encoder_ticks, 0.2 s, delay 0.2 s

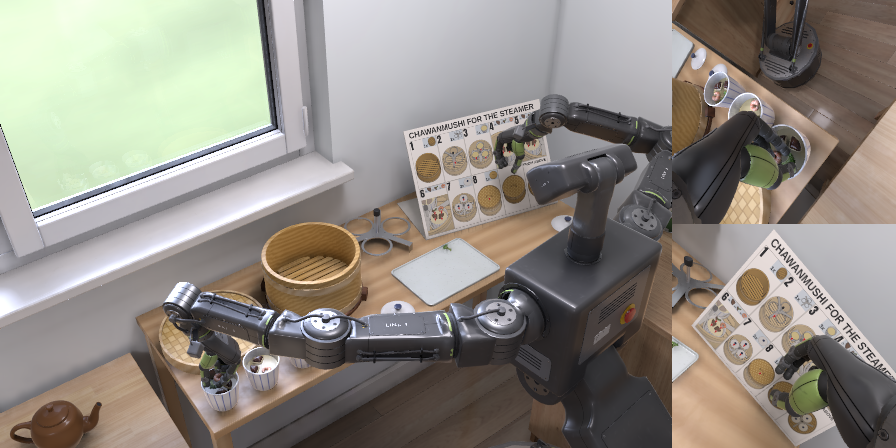R joints 112 74 -91 115 80 -78 43, 462 -327 192, -1 1 -100, 100 -1 -1, 21, tips 16 29 125, 23 65 125, 6 65 125, -10 40 66, -22 39 59. L joints 96 57 -96 30 102 -104 -141, 455 613 72, 16 34 -93, 40 84 38, 3, tips 15 -34 125, 15 -60 126, 7 -44 73, -10 -40 64, -22 -39 58. Torso joints 309. Base. Camera -560 1037 1263, 64 -49 -60, -64 -77 -5
3326,2891,1015,3354,2959,1155,2533,21,16,29,125,23,65,125,6,65,125,-10,40,66,-22,39,59,3142,2701,954,2392,3206,864,440,3,15,-34,125,15,-60,126,7,-44,73,-10,-40,64,-22,-39,58,309,0,0,2048

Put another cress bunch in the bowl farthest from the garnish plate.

3326,2890,1015,3354,2959,1155,2533,22,15,29,125,23,66,126,6,65,125,-10,40,66,-21,39,59,3145,2704,955,2397,3204,862,443,9,15,-30,125,15,-64,126,7,-44,73,-10,-40,64,-22,-39,58,309,0,0,2048
